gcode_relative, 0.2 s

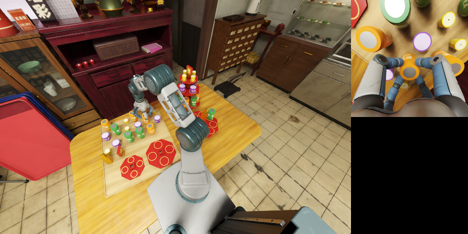R 625 27 844, 0 0 -100, 100 -8 0, 46, tips 0 -32 157, 32 0 157, 0 33 157, -33 0 157. Base. Camera 5 124 1545, 54 -32 -78, -51 -86 0

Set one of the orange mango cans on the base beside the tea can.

G91 G1 X-0.5 Y-0.7 Z3.9 A0.0 B0.0 C0.0 S31.2
